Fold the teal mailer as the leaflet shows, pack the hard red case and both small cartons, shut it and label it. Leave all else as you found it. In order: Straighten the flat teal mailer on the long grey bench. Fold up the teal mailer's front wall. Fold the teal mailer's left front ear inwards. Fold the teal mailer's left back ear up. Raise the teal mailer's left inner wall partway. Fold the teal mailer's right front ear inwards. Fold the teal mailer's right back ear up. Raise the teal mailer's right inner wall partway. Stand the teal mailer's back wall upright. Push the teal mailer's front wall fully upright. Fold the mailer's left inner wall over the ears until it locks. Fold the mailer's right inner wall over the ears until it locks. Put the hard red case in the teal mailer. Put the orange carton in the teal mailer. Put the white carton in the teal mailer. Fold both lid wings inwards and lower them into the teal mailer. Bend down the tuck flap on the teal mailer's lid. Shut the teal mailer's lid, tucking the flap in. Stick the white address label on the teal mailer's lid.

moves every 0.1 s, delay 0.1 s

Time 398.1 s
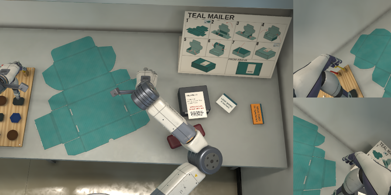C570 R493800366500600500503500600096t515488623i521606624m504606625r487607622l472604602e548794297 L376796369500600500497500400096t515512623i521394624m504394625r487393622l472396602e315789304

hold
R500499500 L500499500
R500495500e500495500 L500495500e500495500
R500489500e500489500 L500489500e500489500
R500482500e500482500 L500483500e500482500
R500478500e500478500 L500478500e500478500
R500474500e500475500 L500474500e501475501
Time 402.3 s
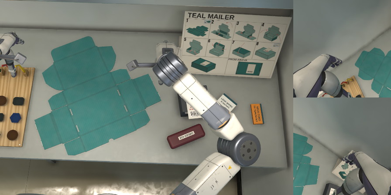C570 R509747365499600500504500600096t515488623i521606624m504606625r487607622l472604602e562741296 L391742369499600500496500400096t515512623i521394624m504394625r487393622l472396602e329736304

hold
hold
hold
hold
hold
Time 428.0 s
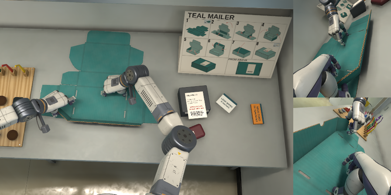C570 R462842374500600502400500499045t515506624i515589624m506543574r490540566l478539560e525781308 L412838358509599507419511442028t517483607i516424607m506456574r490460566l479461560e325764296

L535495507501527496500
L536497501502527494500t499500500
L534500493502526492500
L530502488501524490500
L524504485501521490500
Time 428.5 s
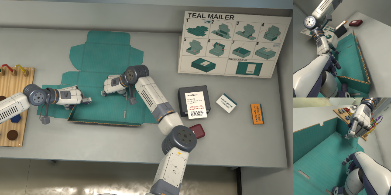C570 R462842374500600502400500499045t515506624i515589624m506543574r490540566l478539560e525781308 L428835358520598504404520483028t516483607i516424607m506456574r490460566l479461560e336769304

L520506484500518491500
L515506484500513493500
L510506484500509495500
L506506488500504497500
Rt499504500 L504505493t501499499
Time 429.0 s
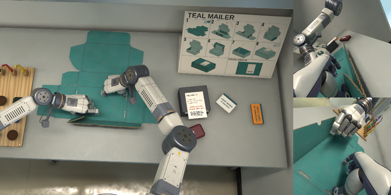C570 R462842374500600502400500499045t515506624i515589624m506543574r490540566l478539560e525781308 L437836349533594499406533507028t515483607i516424607m506456574r490460566l479461560e341779302

L502505498499500499500
L501503501499500500500
L498495510499500505500e501487509
L495486518500500510500t501501500e503474517
L491478522501500512500
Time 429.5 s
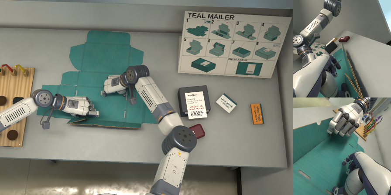C570 R462842374500600502400500499045t515506623i515589624m506543574r490540566l478539560e525781308 L436834350528596498404528507027t516482606i516424607m506456574r490460566l479461560e341775305

L488476518500500511500
Rt499505500 L486475514500500510500t500501500
L485475514500500509500
L482484523502500506500
Rt500505501 L477496534504500501500
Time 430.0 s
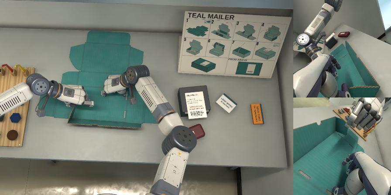C570 R462842374500600502400500499045t515506623i515590624m506543574r490540566l478539560e525781308 L429822357512599500401512507028t517483606i516424607m506456574r490460566l479461560e340764309

Rt500505501 L473505542506500498500
Rt500505501i500499500 L471508546506501497500e506505502
L471508547507501497500e509503505
L471508547507500496500
Rt500506501 L471509546507500496500
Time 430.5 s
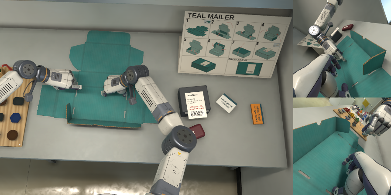C570 R462842374500600502400500499045t515506623i515589624m506543574r490540566l478539560e525781308 L415824378517598511402516510028t517483606i516424607m506456574r490460566l479461560e343766311

L472512545506500497500
L477523539505500498500
L483537530504500499500
Rt500506500 L490542517
L496536508501500500500
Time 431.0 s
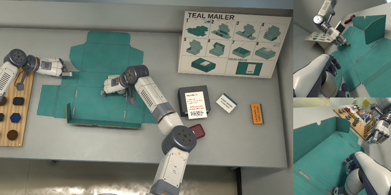C570 R462842374501600502400501499045t515506624i515589624m506543574r490540566l478539560e525781308 L405835394522596519403520512028t517483606i516424607m506456574r490460566l479461560e358772316

L499523504
hold
Ri501499501
hold
hold
hold
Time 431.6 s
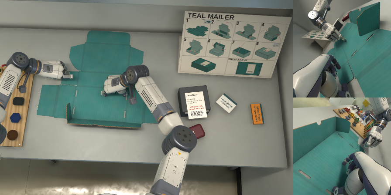C570 R462842374500600502400500499045t515506623i515590624m506543574r490540566l478539560e525781308 L405841394522596519403520512028t517483606i516424607m506456574r490460566l479461560e362774316

Rt500506501 L502511503
L503518503499500500500
L505520502
L506514503
L507509502
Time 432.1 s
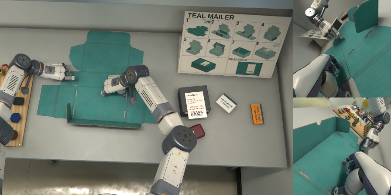C570 R462842374500600502400500499045t515506624i515590624m506543574r490540566l478539560e525781308 L406845394522596519403520511027t517483606i516424607m506456574r490460566l479461560e368775317

Rt500506500 L507507501
L508507501
L508507501
hold
L506506501
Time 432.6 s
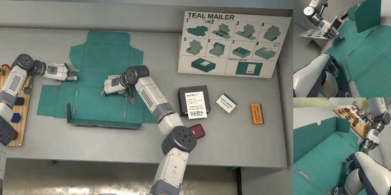C570 R462842374500600502400500499045t514506623i515589624m506543574r490540566l478539560e525781308 L408845394521596519402519511028t516484607i516424607m506456574r490460566l479461560e369776317

Ri501499501 L505503502t500499500
L505499502
L506494502
Rt500507500 L507489501t499497499e486495498
Ri500499500 L509487501e486493499
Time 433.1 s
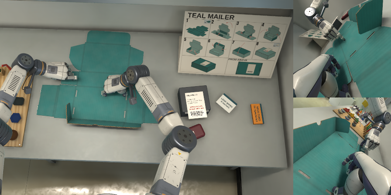C570 R462842374500600502400500499045t515506623i515589625m506543574r490540566l478539560e525781308 L408843394521596519402519511030t517485608i516424607m506456574r490460566l479461560e367776317

L511487501t499496498
Rt500507501 L513488501499500499500
L514490501t499495497
L512495501
L510501501t500495498
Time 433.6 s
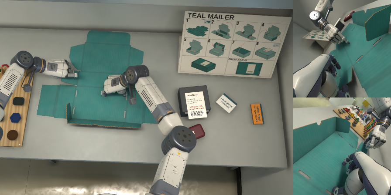C570 R462842374500600502400500499045t514506624i515589624m506543574r490540566l478539560e525781308 L410836394521596519402519510028t515483606i516424607m506456574r490460566l479461560e360772316

Lt500496498
hold
hold
Ri501500500
L507507502t501498499
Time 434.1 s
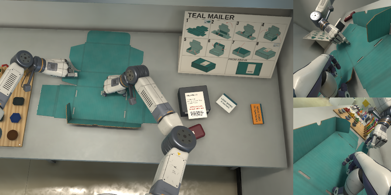C570 R462842374500600502400500499045t514506624i515589624m506543574r490540566l478539560e525781308 L410836394521596519402519510026t515481606i516424607m506456574r490460566l479461560e360772316

L502511502
Rt500508500 L497514502
L493516502t500499500
Rt500508500 L492517502t501500500
Ri501499501 L495521503
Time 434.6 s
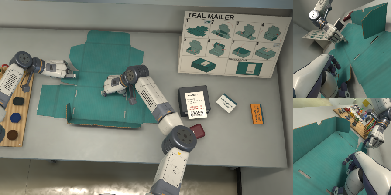C570 R462842374500600502400501499045t515507623i515590624m506543574r490540566l478539560e525781308 L408840394522596519403520511025t516480606i516424607m506456574r490460566l479461560e363774316

L501521503t500502500
Ri501498501 L510515502t500502501
Ri501498501 L514503502
L513490502500500501500
L511481502500499502500
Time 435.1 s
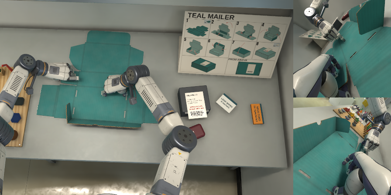C570 R462842374500600502400500499045t515507623i515590624m506543574r490540566l478539560e525781308 L411843394522596519403520511028t517483607i516424607m506456574r490460566l479461560e366775317

Ri501497500 L515476501500499503500t499500500
L522476501e487486502
Ri500497500 L528480501500501499500
L532487501499501495500
Ri500497501 L534495500499502491500
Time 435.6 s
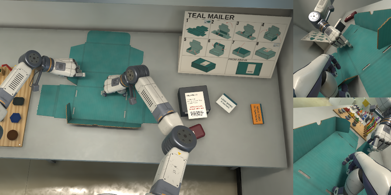C570 R462842374500600502400500499045t515506623i515590624m506543574r490540566l478539560e525781308 L420833393520596519402518511028t516483607i516424607m506456574r490460566l479461560e361771317

L533503500498503488500t500500499
L530512500498504485500
L525518501499503485500
L519522501499502490500t500500499
L513522502
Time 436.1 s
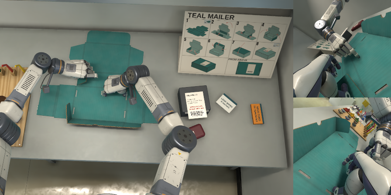C570 R462842374500600502400500499045t515506623i515590624m506543574r490540566l478539560e525781308 L436836391542589516410540515027t516482606i516424607m506456574r490460566l479461560e377777318

L509520503500500499500
L505515503
L502510502t500501500
Ri501496501 L500503503498500501500
L499497504497499504500
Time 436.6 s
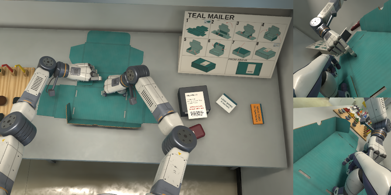C570 R462842374500600502400500499045t515506623i515590624m506543574r490540566l478539560e525781308 L439841391543589516410541515027t516482606i516424607m506456574r490460566l479461560e387777319

L499493504496499508500
L498491503495498509500
Ri501496500 L497487504495498509500
L495483505495499509500
L492478505495499509500e485480507
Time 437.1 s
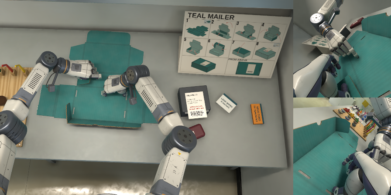C570 R462842374500600502400500499045t515506623i515589624m506543574r490540566l478539560e525781308 L437835392529595510405528510028t516483606i516424607m506456574r490460566l479461560e378774320

L490477505495499509500
L486478502496499508500
L477482495497500504500
L465488488497500501500
L455496483497500500500
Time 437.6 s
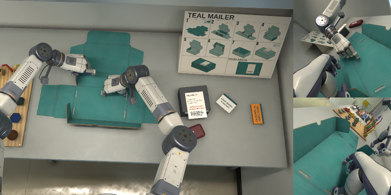C570 R462842374500600502400500499045t515506623i515590624m506543574r490540566l478539560e525781308 L427824389519598505402519508028t516483606i516424607m506456574r490460566l479461560e365767320

L451502481497500500500e451499483
L450505481e454499480
L451505481497500499500e459499479
L451505481e462500478
L451506481497500499500e466500478
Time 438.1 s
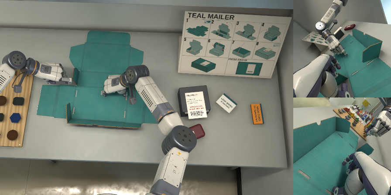C570 R462842374500600502400500499045t515506623i515590624m506543574r490540566l478539560e525781308 L403825378520598502402520507028t516483606i516424607m506456574r490460566l479461560e342766310

L451507481497500500500e469500478
L455515483497500500500e476502480
Ri500496501 L464528487
L477539492
L489539498
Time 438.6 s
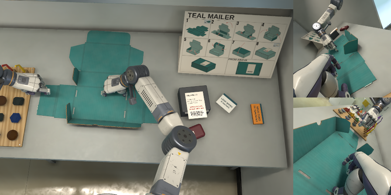C570 R462842374500600502400500499045t515506623i515589624m506543574r490540566l478539560e525781308 L384832370520598499402520507028t516483606i516424607m506456574r490460566l479461560e332767301

Rt500507501 L497529502
Ri501496501 L500516503
L500507503
Ri501496501
hold
L501502503
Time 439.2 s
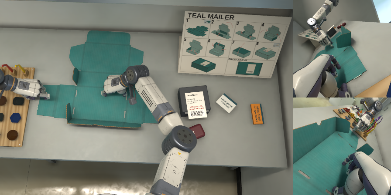C570 R462842374500600502400500499045t515506624i515589625m506543574r490540566l478539560e525781308 L382841369520598499402520507028t516483606i516424607m506456574r490460566l479461560e334773301

L502508503499501500500
L504515503
L505517503
Ri501497500 L506514503499500500500
Rt500507500 L504511502
L506507502
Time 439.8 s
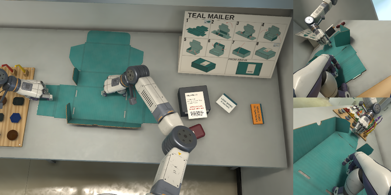C570 R462842374500600502400500499045t515506624i515589625m506543574r490540566l478539560e525781308 L384845369520598498402520507027t516482606i516424607m506456574r490460566l479461560e338775302

L508505501
L511505501
Rt500508500
L507505502
L506503502
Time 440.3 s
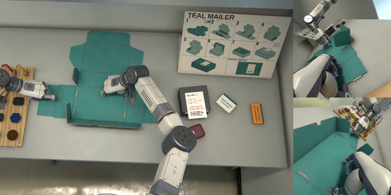C570 R462842374500600502400500499045t515506623i515589624m506543574r490540566l478539560e525781308 L386845369519598498402520507029t516484607i516424607m506456574r490460566l479461560e338775302

L507499501e499496501
Rt500509500 L507494501t501498499
L508489502
Ri500498500 L509486502t501496499
L512485501
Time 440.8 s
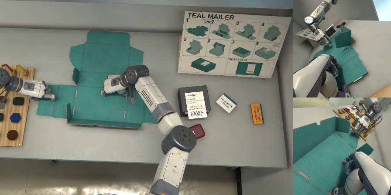C570 R462842374500600502400500499045t515506623i515589624m506543574r490540566l478539560e525781308 L386842369520598498402520507030t517485608i516424607m506456574r490460566l479461560e336773302

L515485501t499495498
L518484501t499494497
L522484501
Ri500498501 L526485500t499493497
L523493500
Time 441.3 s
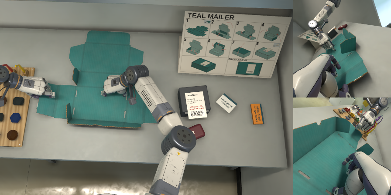C570 R462842374500600502400500499045t514506623i515589623m506543574r490540566l478539560e525781308 L389834369520598499402520507029t517484607i516424607m506456574r490460566l479461560e334770302

L516501501
Ri501497501
hold
Lt499502501
L501510503t499503501
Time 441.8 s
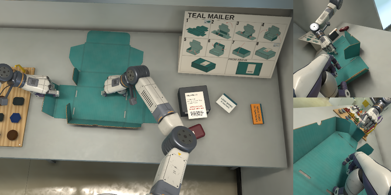C570 R462842374500600502400500499045t514507623i514590624m506543574r490540566l478539560e525781308 L394830368520598499402520507023t516478604i516424607m506456574r490460566l479461560e334769302

L492514503t499504502
Ri502496501 L484518503
L480520503t499503501e500504498
L483521503
L487525504
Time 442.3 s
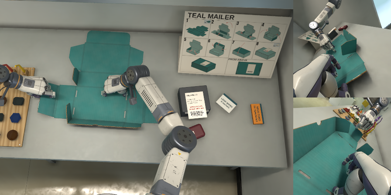C570 R462842374500600502400500499045t515506623i515590624m506543574r490540566l478539560e525781308 L388835368520598498402520507028t516483606i516424607m506456574r490460566l479461560e334770301

Rt500507501 L495527503
L506519503t501500500
Ri500496501 L514507502
L515494502500500501500
L513486501500500502500
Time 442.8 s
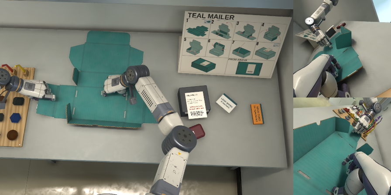C570 R462842374500600502400500499045t515506623i516589624m506543574r490540566l478539560e525781308 L388843368521598498402521507028t516483607i516424607m506456574r490460566l479461560e337774302

Ri500496500 L514482502500499504500
L518484502500499505500t499503502i499497502e495486503
L522489503500500505500e501488507
L524492503500500505500t498506505i499494505
Ri500497500 L527487503500500505500t498505504
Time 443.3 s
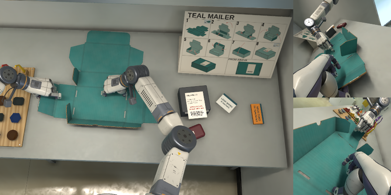C570 R462842374500600502400500499045t515506624i515589624m506543574r490540566l478539560e525781308 L397835368514599499401514507032t516486609i516421609m506456574r490460566l479461560e336768304

Rt500508500 L529481502500500506500t498508509i500495508
L530478501500500506500t497505507i500497506
L532479501500500506500t497503507i500497507
Rt501509500i501497501 L534480501500500506500t498497505i500497505e513484515
L537483501500500505500t499496505i500496506e516485516
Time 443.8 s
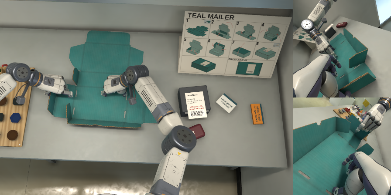C570 R462842374500600501400500499045t514506623i515589624m506543574r490540566l478539560e525781308 L409826367505600500400505507048t513498618i515415618m506456574r490460566l479461560e338763308

L538486501t501491504e518489515
L537491501499501500500t502490502i500499502
L534496501499500498500t501493501
L531500501499500496500
L527503501499500494500t500499500
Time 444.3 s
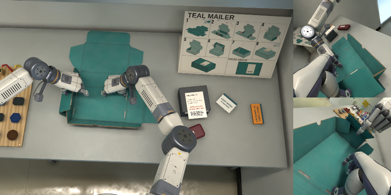C570 R462842374500600502400500499045t515506623i515590624m506543574r490540566l478539560e525781308 L426818366501600499400501507044t515492623i515411624m506456574r490460566l479461560e346759315

L517499502499500495500t499499500
L498486503t499500500
L481473505t499501500e483485495
L468468506500500499500e476480492
R502514498 L467470505t500501500e478484491
